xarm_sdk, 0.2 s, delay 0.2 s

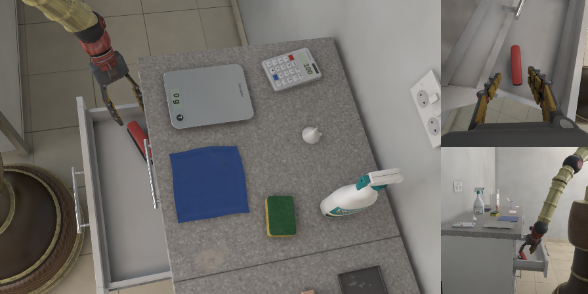R 531 146 122, 25 -53 -81, -94 -35 -7, 67. Camera 535 -436 1315, 19 33 -92, 97 -20 12
arm.set_servo_cartesian([530.6, 146.4, 122.3, -175.2, -35.5, -72.4])
arm.set_gripper_position(431)

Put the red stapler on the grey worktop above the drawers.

arm.set_servo_cartesian([541.3, 111.2, 82.3, -175.2, -35.5, -72.4])
arm.set_gripper_position(405)
